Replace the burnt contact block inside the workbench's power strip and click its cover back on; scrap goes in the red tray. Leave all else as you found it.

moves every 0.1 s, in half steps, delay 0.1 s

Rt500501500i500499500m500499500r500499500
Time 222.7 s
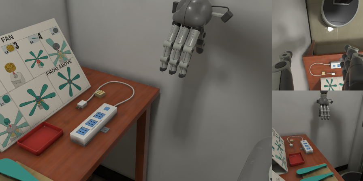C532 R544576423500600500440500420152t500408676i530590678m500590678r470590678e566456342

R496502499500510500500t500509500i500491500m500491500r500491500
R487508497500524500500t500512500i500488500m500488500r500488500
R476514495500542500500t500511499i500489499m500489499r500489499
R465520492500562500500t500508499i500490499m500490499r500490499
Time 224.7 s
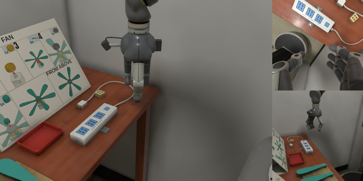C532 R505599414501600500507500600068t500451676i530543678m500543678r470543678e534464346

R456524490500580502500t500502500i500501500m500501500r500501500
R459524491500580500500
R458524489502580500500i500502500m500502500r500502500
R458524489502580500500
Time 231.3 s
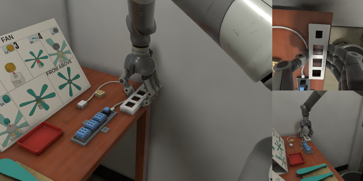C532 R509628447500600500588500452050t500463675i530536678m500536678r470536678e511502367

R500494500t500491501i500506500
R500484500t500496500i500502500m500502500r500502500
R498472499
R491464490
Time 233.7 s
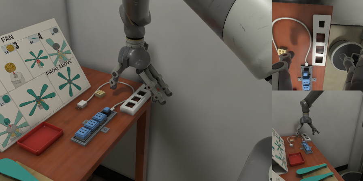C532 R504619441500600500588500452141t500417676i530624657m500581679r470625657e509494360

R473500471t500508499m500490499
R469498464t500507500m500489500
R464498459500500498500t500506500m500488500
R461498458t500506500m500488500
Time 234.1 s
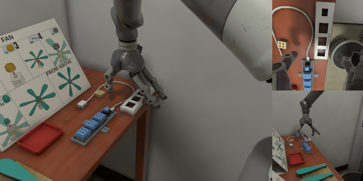C532 R498619434501600500588499452119t500426676i530625657m500569678r470625657e506493355

R461500458498500499500t500507500m500488500
R461500458t500508500m500488500
R461500458500500498500t500508500m500488500
R461500458t500509500m500488496
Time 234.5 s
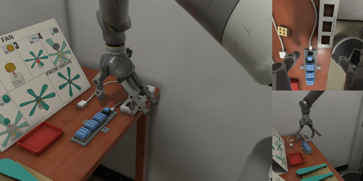C532 R489619425502600499588498452098t500433676i530625657m500554678r470625657e501491348

R461500458498500499500t500509500m500488491
R463500457t500510500m500487485
R463500457t500510500m500488486
R461498456500500498500t500510500m500489491
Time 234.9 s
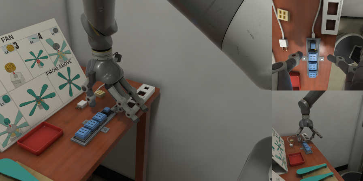C532 R480619415503600498588497452071t500443676i530625657m500537667r470625657e497490341

R464500459t500510495m500497496
R469502464t500512489m500498498
R474504469498500499500t500512485m500497499
R480508476t500512486
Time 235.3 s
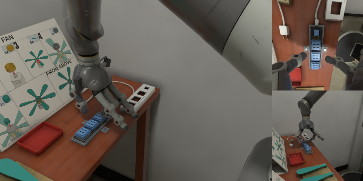C532 R473619407504600498588496452051t500456670i530625657m500531660r470625657e494490334

R487512487t500510490
R494512493t500506497m500499500
R498508499t500499504i500497503m500492498r500498502
Rt500494504i500500501m500500501r500499500
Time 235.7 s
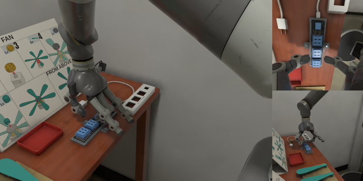C532 R470622404504600497588495452037t500468658i530625657m500528660r470625657e492491333

Rt500499499m500501500
Rt500502497i500501499m500504501r500501499
hold
hold
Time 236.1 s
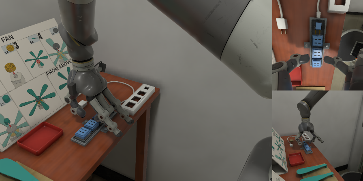C532 R470622404504600497588495452038t500466659i530623658m500528660r470620661e492491333

Rt500503499i500502498r500504496
R502506500
R502516500r500503497
R502522501t500502500r500504496
R502520501
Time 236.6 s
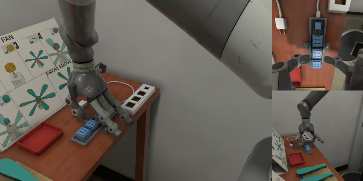C532 R471624404504600497588495452036t500468658i530623659m500528660r470621660e492492333

R500516500
R500516500
R500512500
hold
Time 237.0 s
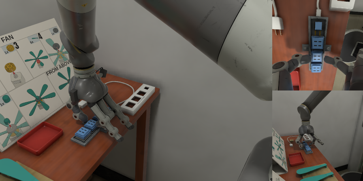C532 R471628404504600497588495452035t500470658i530623659m500528660r470621660e491495334

hold
Rt500504500i500502498m500496500r500503497
Rm500495500
Rt500504500
Rt500504500m500495500
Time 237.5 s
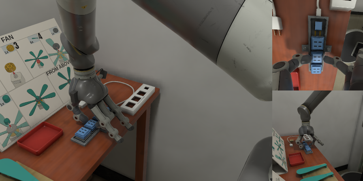C532 R471628404504600497588495452030t500472658i530622659m500525660r470621660e491495335

Rt500498500m500495500
Rm500495500
Rt500500499i500502498m500498499
Rt500504498i500499500m500497498r500501499
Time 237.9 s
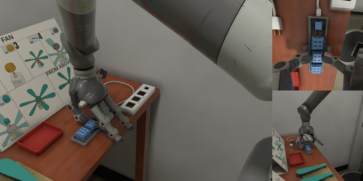C532 R471628404504600497588495452026t500472658i530622659m500521660r470620661e491495335

Rt500506497i500495504m500495496r500496503
R500492500i500493506m500494497r500493505
R500482498t500506498i500494505m500492496r500493505
R496474491i500495503m500492497r500496503
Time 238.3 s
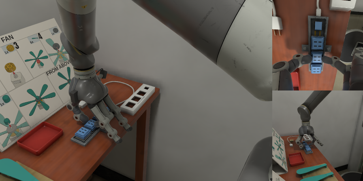C532 R471628404504600497588495452026t500472657i530615666m500522660r470614666e491494334

R490472482i500495503r500499500
R483482471r500501499
R481496463e498488476
R482506465e496496482
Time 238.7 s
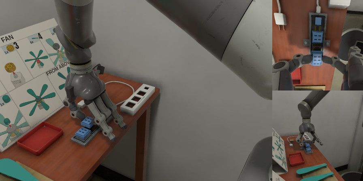C532 R469623400504600497588495452026t500473658i530604673m500522660r470605672e492491330

R486512475e493502487
R492516485e493508496
R497514495e496508501
Re499504502
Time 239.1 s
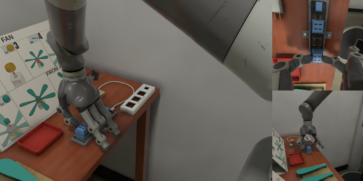C532 R466625395504600498588495452026t500473658i530603674m500522660r470603673e490491327

hold
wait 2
Rt500503499i500503498m500495498r500502499
R500500500t500499500i500501500m500499500r500501500
R500498500t500498500m500502500
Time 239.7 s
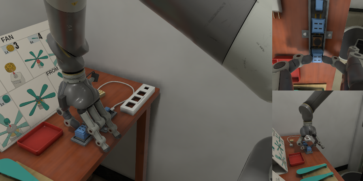C532 R466626395504600497588495452026t500473658i530602674m500522660r470603673e490491328

R500496502t500497500m500503500
R504486507t500495500i500503498m500506500r500503498
R508480517t500498500i500512492r500511492
R518484533i500512492r500513491
